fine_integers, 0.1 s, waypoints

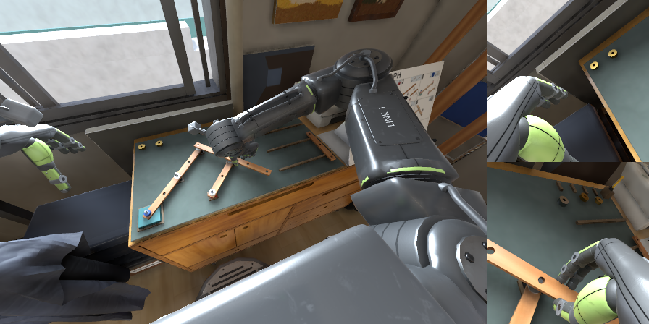R 437 -145 58, 4 3 -100, 67 -74 0, 16, tips 15 30 124, 24 61 125, 6 61 125, -9 40 59, -20 38 54. L 440 251 206, 0 0 -100, -100 0 0, 96, tips 15 12 123, 21 -106 124, 4 -106 125, -13 -107 122, -28 -104 102. Base. Head -21 51. Camera 93 -27 494, 58 -23 -78, -36 -93 0
43684,-14521,5787,-29205,-11196,-708,1589,1501,3012,12394,2395,6091,12515,627,6111,12494,-946,4020,5873,-2046,3822,5443,43998,25126,20612,22177,-22206,3,9600,1502,1196,12309,2112,-10565,12424,395,-10618,12530,-1256,-10691,12154,-2815,-10438,10222,0,0,0,-3724,8902

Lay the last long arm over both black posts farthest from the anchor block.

43641,-14509,5199,-29206,-11191,-709,143,1829,6087,11097,2129,4440,11816,527,4531,11702,-962,4038,5867,-1991,3811,5469,43984,25074,20633,22187,-22215,6,9600,1501,1196,12309,2112,-10564,12424,395,-10617,12530,-1257,-10692,12154,-2815,-10437,10222,-6,-32,-1,-3704,8906
